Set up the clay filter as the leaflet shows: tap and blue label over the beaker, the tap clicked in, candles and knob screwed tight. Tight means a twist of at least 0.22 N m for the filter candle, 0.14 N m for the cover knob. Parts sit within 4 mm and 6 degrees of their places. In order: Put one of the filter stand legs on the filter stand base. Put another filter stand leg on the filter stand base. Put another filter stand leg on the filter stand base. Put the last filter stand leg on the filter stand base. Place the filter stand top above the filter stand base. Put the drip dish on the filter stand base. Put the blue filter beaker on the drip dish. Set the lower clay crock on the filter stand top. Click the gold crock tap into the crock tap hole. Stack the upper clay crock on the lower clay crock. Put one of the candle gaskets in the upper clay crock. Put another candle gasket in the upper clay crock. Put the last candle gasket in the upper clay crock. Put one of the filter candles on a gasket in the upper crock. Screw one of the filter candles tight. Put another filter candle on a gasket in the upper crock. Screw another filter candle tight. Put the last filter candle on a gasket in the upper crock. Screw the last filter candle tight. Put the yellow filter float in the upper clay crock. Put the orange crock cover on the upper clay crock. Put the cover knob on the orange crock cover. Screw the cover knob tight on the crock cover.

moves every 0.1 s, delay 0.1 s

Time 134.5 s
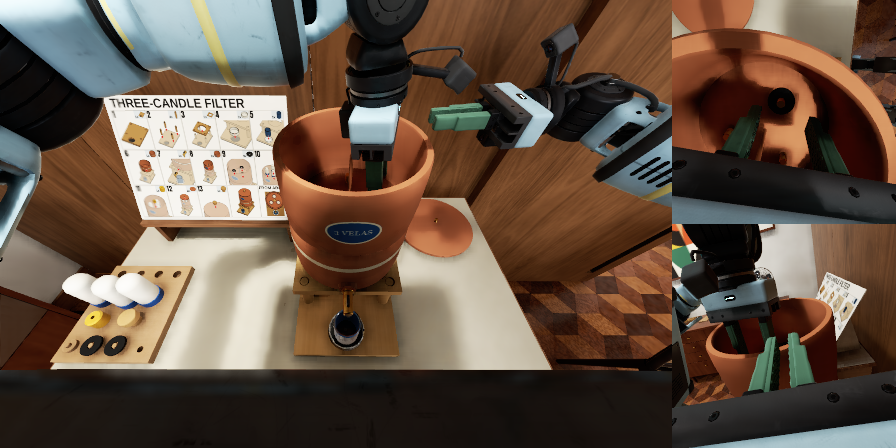C551 R541539332400505498498500600011e634545266 L519555316513599497475501403050e439510295 E500551

L474460492500495500500e479479489
L466469489500494501500e470485489
L459479487500492501500e461490488
L455488486500491500500e457494487
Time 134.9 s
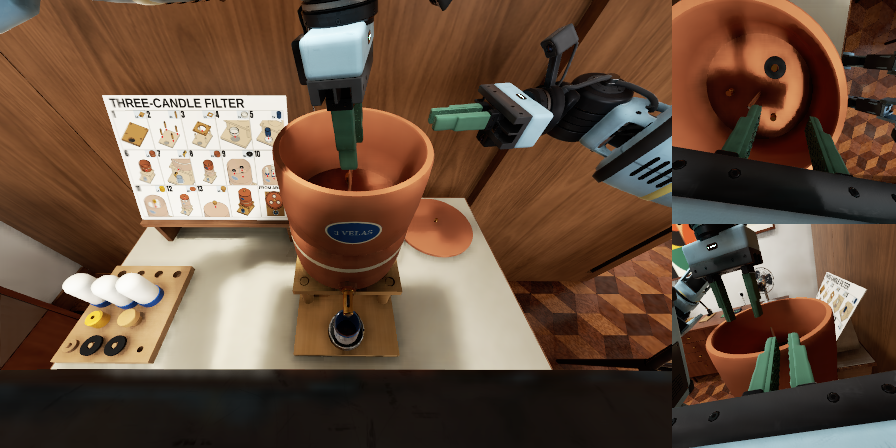C551 R541539332400505498498500600011e634545266 L504540311513599499485501401050e425503290 E500551

L452495485499491500500e453499485
L451501484499491500500e453503483
L451504485499491501500e454506481
L453511486499491501500e456510480
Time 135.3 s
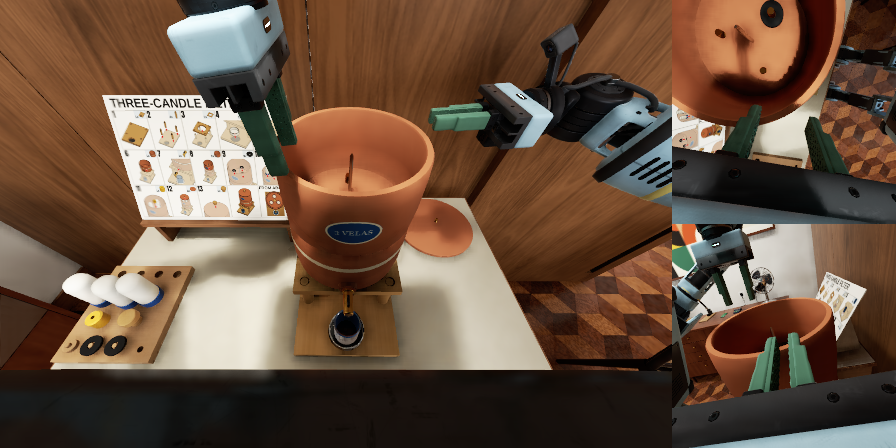C551 R541539331400505498498500600011e634545266 L486539305513599501497501400050e409503285 E500551

L457519486500492500500e458513479
L460527487500492500500
L462531488499493501500
L462534489499493501500
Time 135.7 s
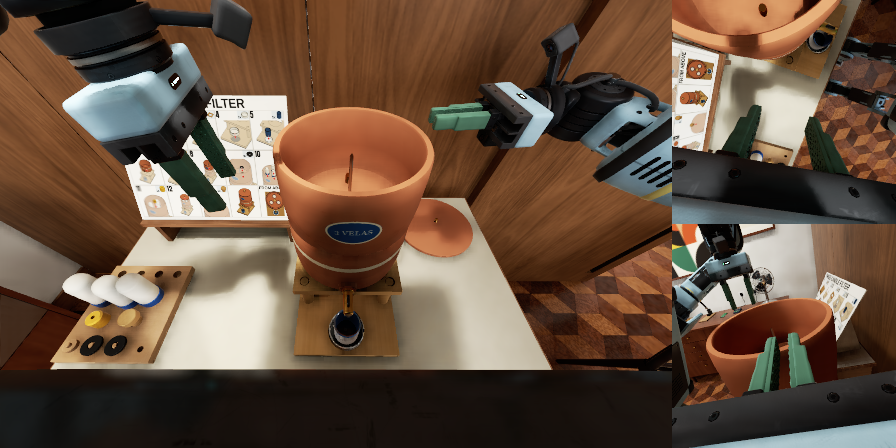C551 R541539332400505498498500600011e634545266 L465551299513599502511501401050e386512274 E500551

L463534489500493500500
L463534488500493500500
L463534488499493500500e471523468
L463534488499493501500
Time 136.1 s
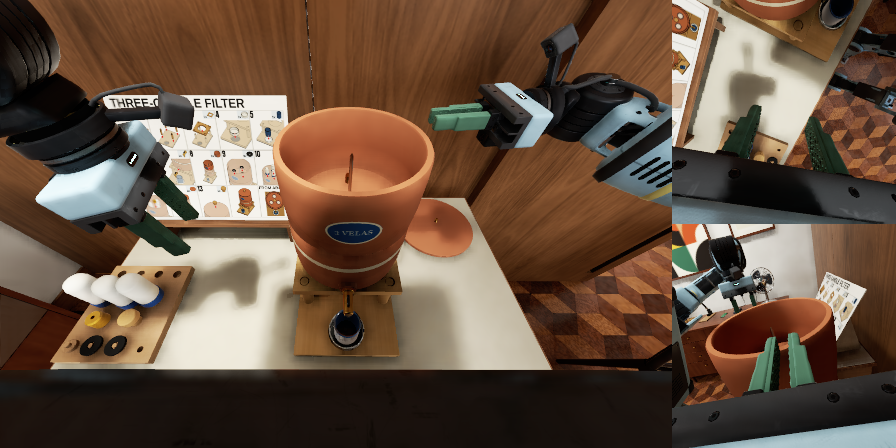C551 R541539331400505498498500600011e634545266 L448566293513599503522500402050e372523261 E500551

L463534489500493501500
L463534489500493500500
L462534488500493500500
L462534488500493501500
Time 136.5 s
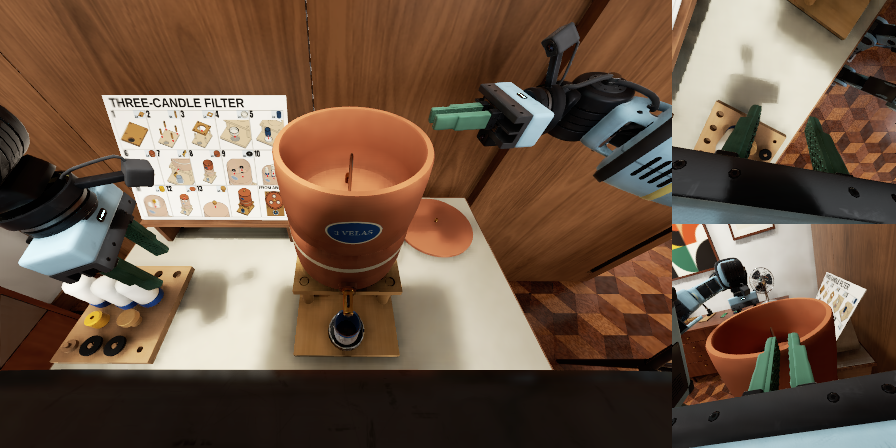C551 R541539331400505498498500600011e634545266 L434579289512599504531500405050e363532248 E500551

L463533488500493501500
L463533488500493500500
L463534489500492500500
L463534489500492500500
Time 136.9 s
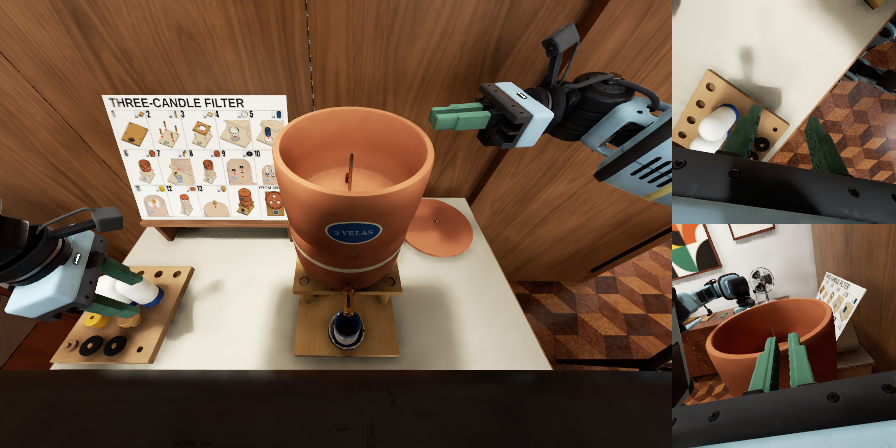C551 R541539331400505498498500600011e634545266 L417595283512599505541500409050e358542227 E500551

L462534489500493501500
Re500499500 L462534489500493501500e503509463
L463534488500493500500e505508467
L464533489500493500500e504504472
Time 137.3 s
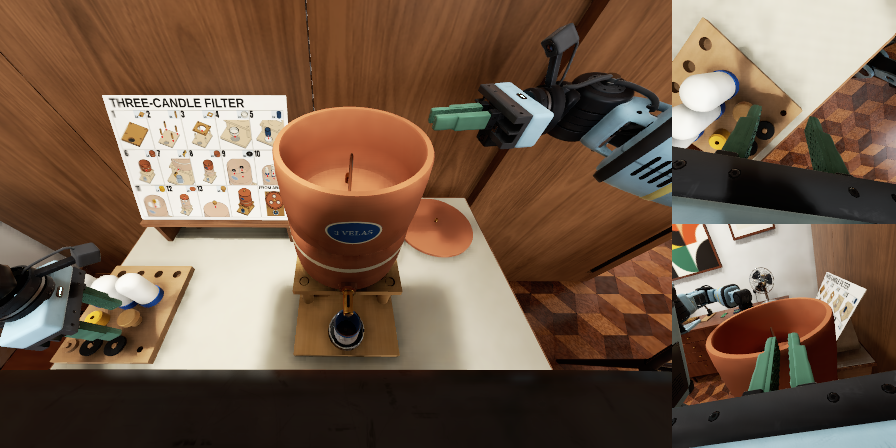C551 R541539331400505498498500600011e634545266 L400610278511599506551500414050e358546209 E500551

L465534489500493501500e503501478
L470531491500494501500e502502485
L479525494500496500500
L488517496500498500500
